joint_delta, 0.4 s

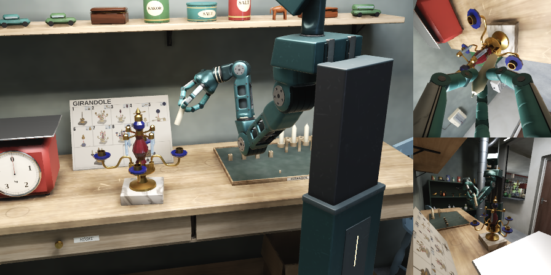R joints 15 41 126 53 -96 -151, 526 81 314, 21 71 -67, -91 -11 -41, 17, tips 0 -16 152, 14 8 151, -15 9 152. Torso joints 656. Base. Camera -774 999 761, 74 -58 -34, -62 -78 -1

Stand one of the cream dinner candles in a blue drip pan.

R455426572606481399485t500512494i488492493m513488491 B500500500
